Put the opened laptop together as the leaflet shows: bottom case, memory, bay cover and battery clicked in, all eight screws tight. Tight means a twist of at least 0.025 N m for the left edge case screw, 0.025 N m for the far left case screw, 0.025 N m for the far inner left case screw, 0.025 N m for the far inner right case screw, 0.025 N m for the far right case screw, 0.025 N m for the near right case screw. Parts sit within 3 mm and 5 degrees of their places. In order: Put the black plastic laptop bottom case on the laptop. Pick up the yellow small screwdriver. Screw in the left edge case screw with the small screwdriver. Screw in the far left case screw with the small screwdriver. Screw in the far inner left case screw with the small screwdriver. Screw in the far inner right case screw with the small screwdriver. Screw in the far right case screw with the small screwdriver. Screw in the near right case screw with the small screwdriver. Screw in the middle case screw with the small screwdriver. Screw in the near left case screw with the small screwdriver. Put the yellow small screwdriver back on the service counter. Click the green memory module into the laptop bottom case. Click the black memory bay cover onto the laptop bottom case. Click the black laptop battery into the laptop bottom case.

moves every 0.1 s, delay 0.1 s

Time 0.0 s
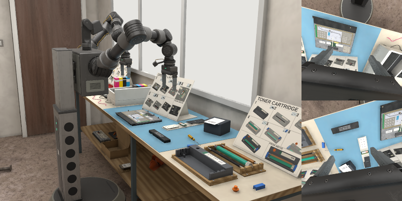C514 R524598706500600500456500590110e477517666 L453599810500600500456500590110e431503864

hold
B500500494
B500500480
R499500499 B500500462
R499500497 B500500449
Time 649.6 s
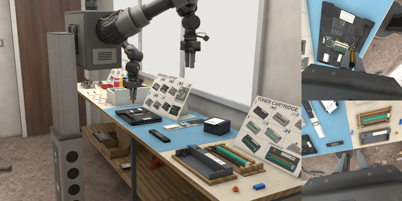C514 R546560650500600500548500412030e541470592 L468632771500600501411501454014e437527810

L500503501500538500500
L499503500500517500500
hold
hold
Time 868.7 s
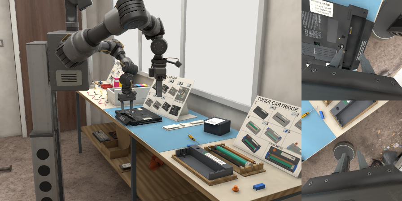C514 R506585600500600500511500401030e480496548 L458652767500600500410500456050e435549813

B496500500
B484500500
B468500501
B455500504
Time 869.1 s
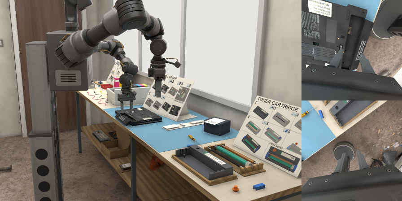C514 R504586599499600500510500400030e477496547 L457652766499600500410499457050e433549812

B451499506
L495498500 B455499505
B465499502
B481499500
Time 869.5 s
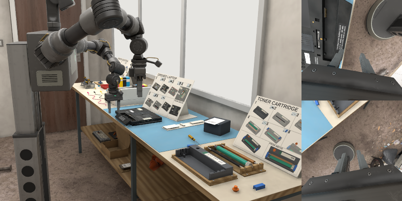C514 R482584597501600500511500401030e458496545 L434651764500600500410500456050e412549810

hold
hold
hold
hold
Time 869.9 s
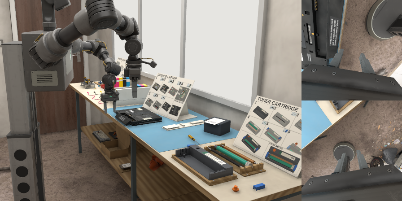C514 R480585597500600500511500401030e453496545 L431652764500600500410500456050e407549810

hold
hold
hold
hold
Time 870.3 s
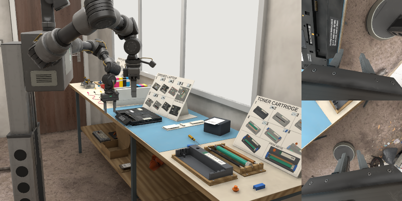C514 R478585597500600500511500401030e453496545 L430652764500600500410500456050e408549810

hold
hold
B500500500
L501500500501500499500
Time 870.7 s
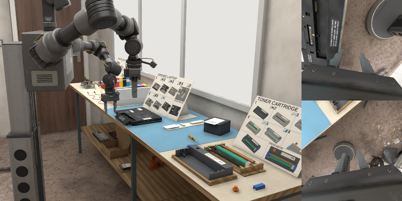C514 R479585597500600500511500401030e453496545 L431652764500600500410500456050e408549810

L504501500501500497500
L506503499502500495500
L508504499503500493500
L511504499505500490500
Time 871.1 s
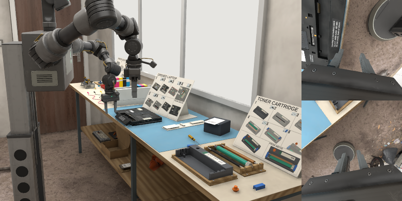C514 R479585597500600500511500401030e453496545 L432652764503600502410504456050e408549810

L514504498506500488500
L517506498507500486500
L518506498507500485500
L517506498507500484500
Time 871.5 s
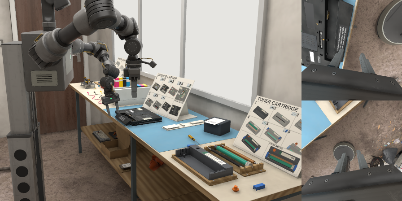C514 R479585597500600500511500401030e453496545 L437654763519598509412521457050e410553808

L516505498507500485500
L514504499507500487500
L513503498506500488500
L510503498504500490500
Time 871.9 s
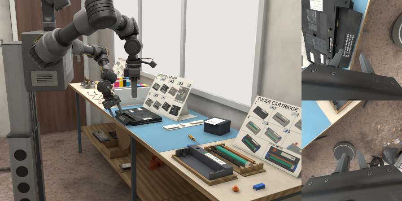C514 R479585597500600500511500401030e453496545 L444657763538591519419542460050e411559806

L507502499503500493500
L504501500502500496500
L502500500501500498500
hold
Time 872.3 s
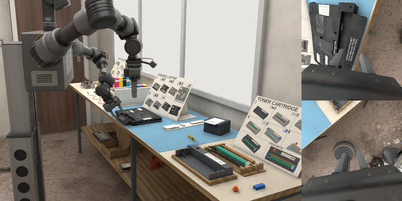C514 R479585597500600500511500401030e453496545 L447658762547585523424552462050e409563806

hold
hold
hold
hold
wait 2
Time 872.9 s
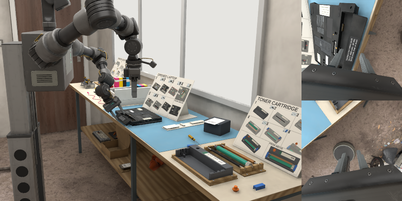C514 R479585597500600500511500401030e453496545 L447658762547585523424553462050e409563806

L503503500500500499500
L506506501
L506508502
L506508501
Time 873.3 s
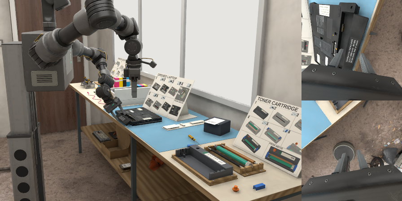C514 R479585597500600500511500401030e453496545 L449659763548584524424554462050e408564806

L505508501
L504506501
L502503501
L501501500
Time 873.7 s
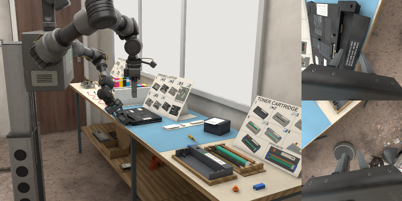C514 R479585597500600500511500401030e453496545 L451662763548584523424554462050e408565806

hold
L500500500500500500460
L500500500500500500460
L500500500500500500460
L500500500500500500460
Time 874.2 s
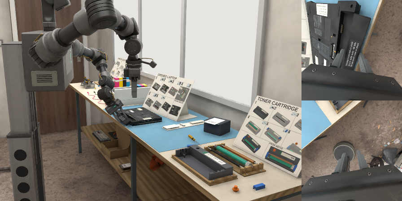C514 R479585597500600500511500401030e453496545 L451662763548585523424553462040e409565806

L500499500500500500490
L500499500500500500490
L500499500500500500490
hold
hold
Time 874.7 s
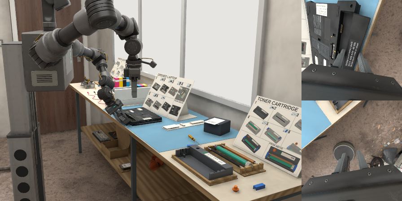C514 R479585597500600500511500401030e453496545 L451662763548585523424553462040e409565806

hold
hold
L500497500e503497500
L500494500
L500491500
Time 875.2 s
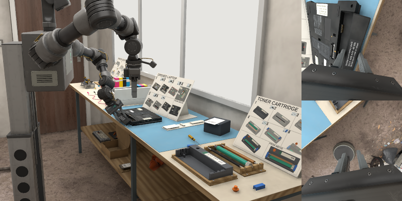C514 R479585597500600500511500401030e453496545 L451662763548585523424553462040e409565806

L500490500500500501500
L502488500499500502500
L503487500498500504500
L503488502497500508500
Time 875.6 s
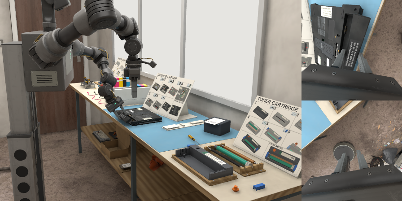C514 R479585597500600500511500401030e453496545 L451658763546586522423551462040e410562806

L505491503495500511500
L507493505494500513500
L507495505493500515500
L508495504493500516500
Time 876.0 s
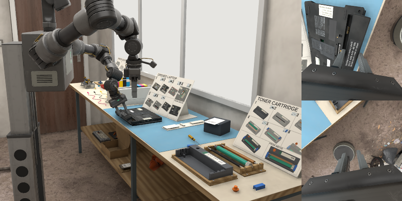C514 R479585597500600500511500401030e453496545 L454655765532593515416536459040e414556806

L508495504493499516500
L508494503493499515500
L506494503493500513500
L505496502495500510500
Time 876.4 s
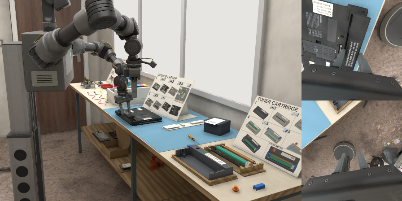C514 R479585597500600500511500401030e453496545 L457653766511599505411512456040e418552804

L504497502497500507500
L503497501498500505500
hold
L500498500499500501500
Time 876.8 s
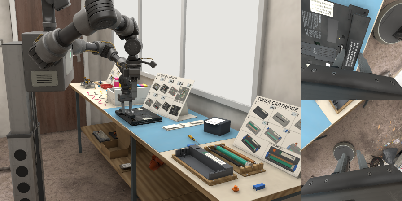C514 R479585597500600500511500401030e453496545 L458652767501600501411501455040e421550803

hold
hold
hold
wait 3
L499504499
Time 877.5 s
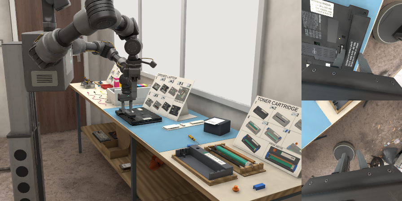C514 R479585597500600500511500401030e453496545 L458652767500600500411500455040e421550803

L499508499
L499509499
L500507499
L499504499
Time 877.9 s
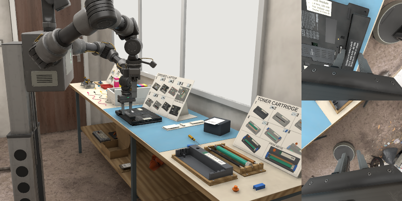C514 R479585597500600500511500401030e453496545 L458655767500600500411500455040e421552802

hold
hold
hold
hold
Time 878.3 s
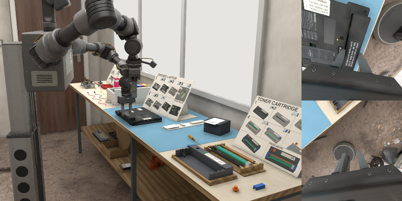C514 R479585597500600500511500401030e453496545 L458656766500600500411500455040e421552802

L500500500
L500502500
L500503499
L500503499
L500503500
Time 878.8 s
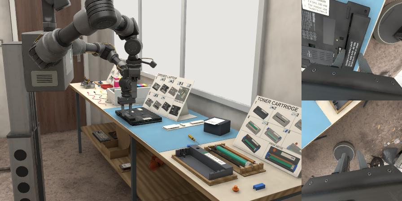C514 R479585597500600500511500401030e453496545 L458657766500600500411500455040e421553802

L500503500
hold
hold
hold
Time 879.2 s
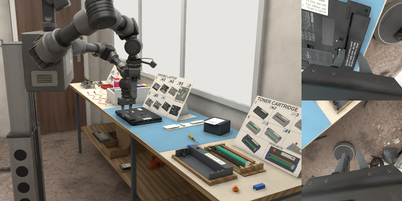C514 R479585597500600500511500401030e453496545 L458659766500600500411500455040e422554801

L500499501
L501499501
hold
L501500500
L501501500
L501502500
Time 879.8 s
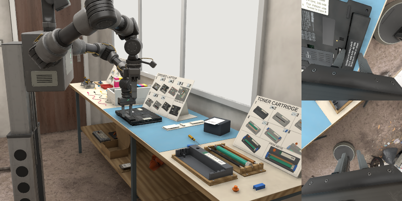C514 R479585597500600500511500401030e453496545 L458659767500600500411500455040e422554801

L500502500
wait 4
L500499500
hold
hold
hold
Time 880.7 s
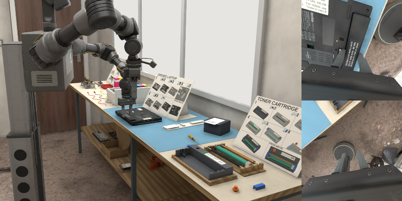C514 R479585597500600500511500401030e453496545 L458659767500600500411500455040e422554801

L500501500500500500510
L500500500500500500507
L500492500
L500483500
L500485500
